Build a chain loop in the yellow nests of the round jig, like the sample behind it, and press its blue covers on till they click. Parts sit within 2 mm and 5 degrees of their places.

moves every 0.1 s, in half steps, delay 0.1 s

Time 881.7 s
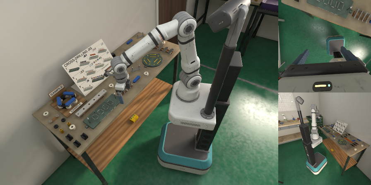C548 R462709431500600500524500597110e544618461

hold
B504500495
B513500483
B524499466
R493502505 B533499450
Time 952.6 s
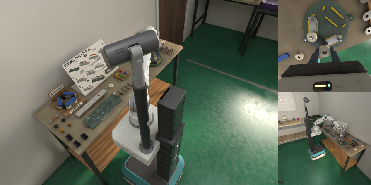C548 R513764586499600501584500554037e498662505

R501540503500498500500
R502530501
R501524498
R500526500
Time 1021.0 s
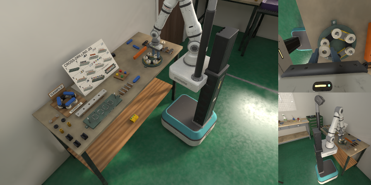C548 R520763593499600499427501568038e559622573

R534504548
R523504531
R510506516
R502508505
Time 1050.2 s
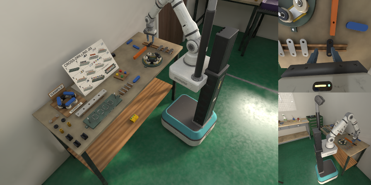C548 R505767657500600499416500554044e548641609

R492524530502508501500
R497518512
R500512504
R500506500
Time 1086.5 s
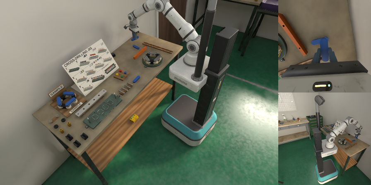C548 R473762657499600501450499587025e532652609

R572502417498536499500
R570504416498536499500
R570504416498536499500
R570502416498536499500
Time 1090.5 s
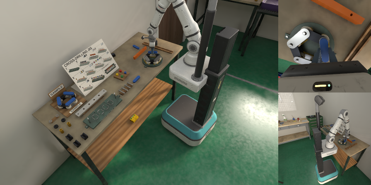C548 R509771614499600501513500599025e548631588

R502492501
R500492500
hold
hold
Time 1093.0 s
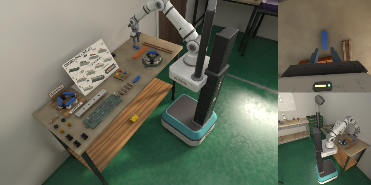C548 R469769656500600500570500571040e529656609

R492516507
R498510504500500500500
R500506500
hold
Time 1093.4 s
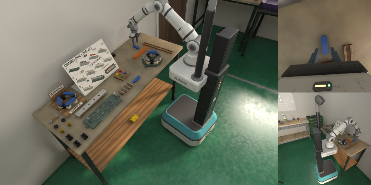C548 R468772657500600500571500571040e527658610

R501500498
R500500500
hold
hold
R500522500
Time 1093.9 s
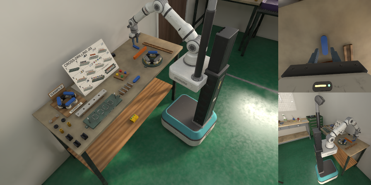C548 R468772657500600500571500571040e527658610

R500542500
R500548500
R500536500
R501526498
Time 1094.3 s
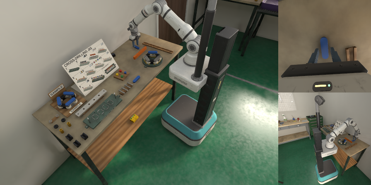C548 R468780657500600500571500571040e525663612

R500520500
R500512500500502500500
hold
hold
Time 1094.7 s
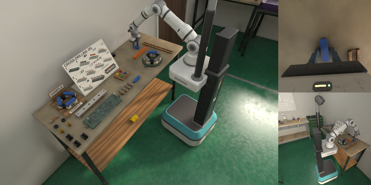C548 R468783657500600500571500570040e524665613

R501500498500500500476
R500500500
hold
hold
hold
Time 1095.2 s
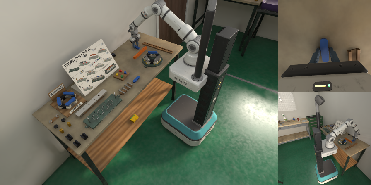C548 R468783657500600500571500570026e524665613

hold
hold
hold
R501470498
R501440498
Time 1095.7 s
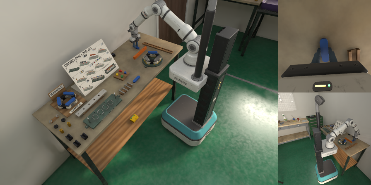C548 R468779657500600500571500570025e525663612

R504412491
R510406480500504500500
R520424454500508500500
R532452426500512500500
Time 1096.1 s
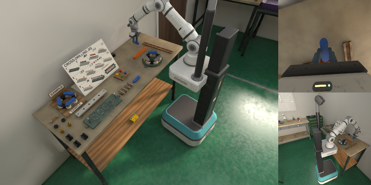C548 R470764653499600500573500568025e531651606

R539478408500516500500
R541494402498518499500
R544504401498518499500
R543504403498516499500
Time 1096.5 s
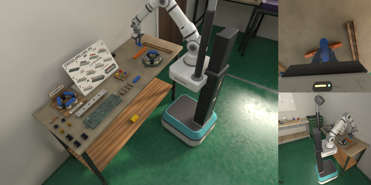C548 R480762631499600500582500558025e537640595

R541504402500516500500
R541504402500518500500
R543504403498518499500
R543502403498518499500
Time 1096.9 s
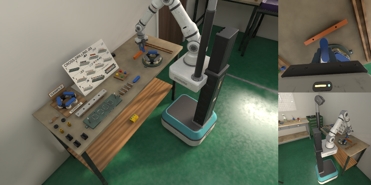C548 R487763613500600500587500549025e541633585

R540502410498516499500
R533502423498512499500
R523502444497508501500
R514502467499506502500
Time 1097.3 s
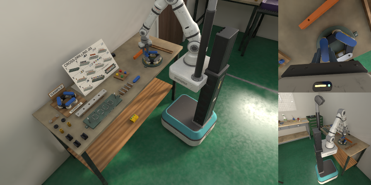C548 R495763596499600500592501540025e545629577

R507506486500504500500
R503508495
hold
R500502500
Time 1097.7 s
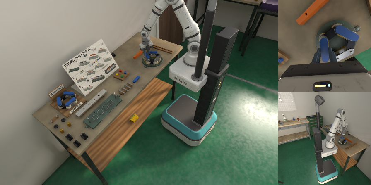C548 R495764595500600500592500539025e545629577

R500500500
hold
hold
R500510500
R500522500
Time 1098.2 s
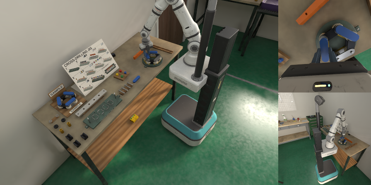C548 R495765595500600500592500539025e544629577

R500524500
R500518500
R500514500
R500512500
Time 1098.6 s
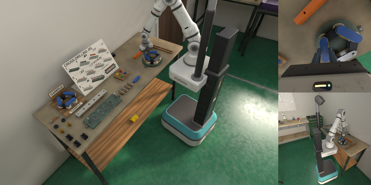C548 R495769595500600500592500539025e541631578

hold
hold
hold
R500510500
R500518500
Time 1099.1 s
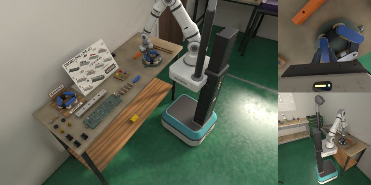C548 R495770595500600500592500539025e540632578

R500522500
R500524500
R500526500
R500528500
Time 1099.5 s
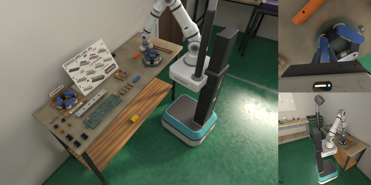C548 R495770595499600500592501539025e540632579

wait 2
R500528500
hold
R500526500
R500516500
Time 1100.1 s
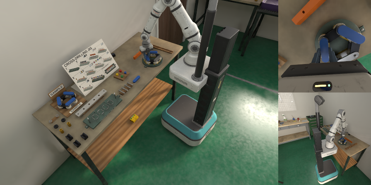C548 R495771595499600500592501539025e540632579

R503506499
R503498499
R500494500
R500492500
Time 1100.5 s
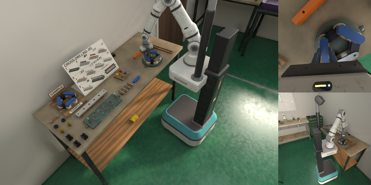C548 R495771595499600500592501539025e540632578

R500492500
hold
hold
R500498500501500498510
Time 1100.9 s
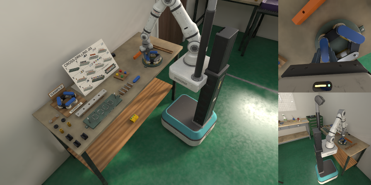C548 R495770595499600500592501539025e540632578

R500500500
hold
hold
R503500499
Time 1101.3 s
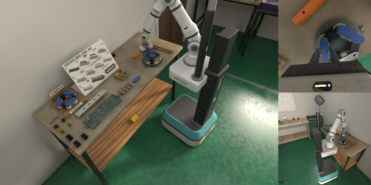C548 R495770595500600500592500539035e540632578

hold
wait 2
R495474491500504500505
R490452480500512500500
R481460457501524503500
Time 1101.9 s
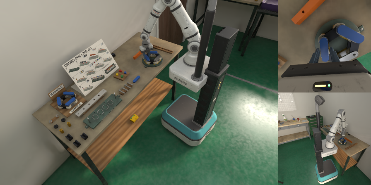C548 R494766593500600500594500535040e543630576

R475488438500534500500
R468504429498538499500
R467504426498540499500
R469502427499542502500
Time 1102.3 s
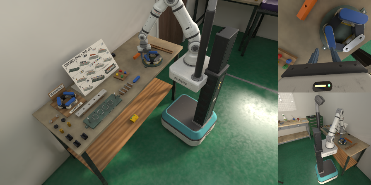C548 R488764580500600500599500510040e541630569

R468502429499542502500
R468504429499540502500
R468502429500540500500
R467502426498540499500
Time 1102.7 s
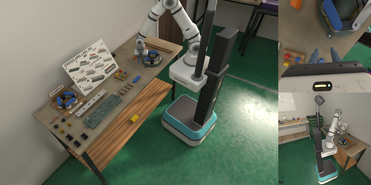C548 R482765565500600500598500481040e537631562

R467502426497540501500
R468504429499542502500
R468504429500540500500
R470510430498536499500
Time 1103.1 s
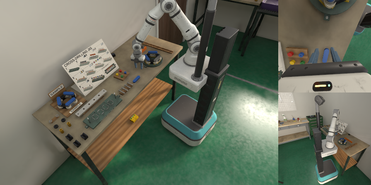C548 R476765552500600500590500456040e533634554

R472518435497530501500
R479524452499518502500
R487524471500508500500
R495520488
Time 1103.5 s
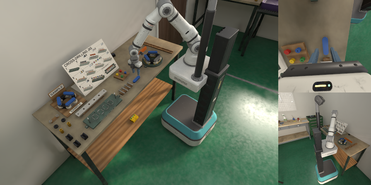C548 R471769540500600500581500441040e528639549

R497512496
hold
R500502500
hold
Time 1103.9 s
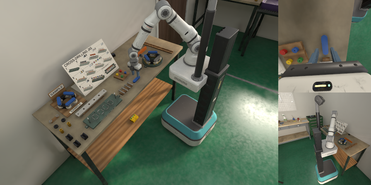C548 R470772539500600500581500441040e527640549

hold
hold
R503522499
R503542499
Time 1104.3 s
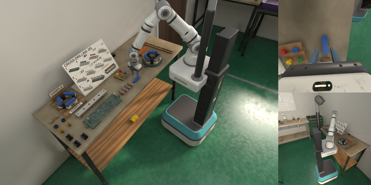C548 R471773539500600500581500441040e526640548

R503548499
R500536500
R502526501
R500520500
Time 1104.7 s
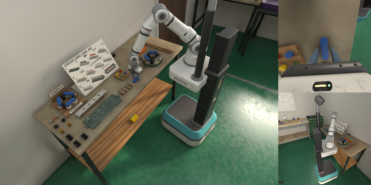C548 R471781539500600500581500441040e521645548

R500512500
hold
hold
R500500500500500500476
hold
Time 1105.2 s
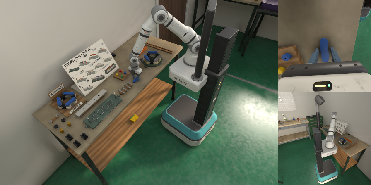C548 R471783539500600500581500441040e520646547

hold
hold
hold
hold
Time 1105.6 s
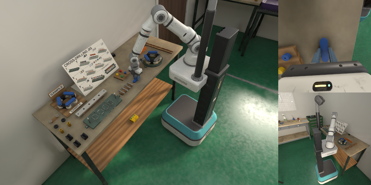C548 R471783539500600500581500441025e520646547

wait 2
R500468500
R502436501
R507408508
R519406520
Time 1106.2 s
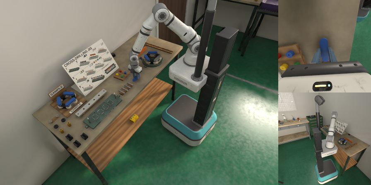C548 R471775539500600500581500441025e527639549

R539426544500502500500
R560456565
R571482577
R574498581
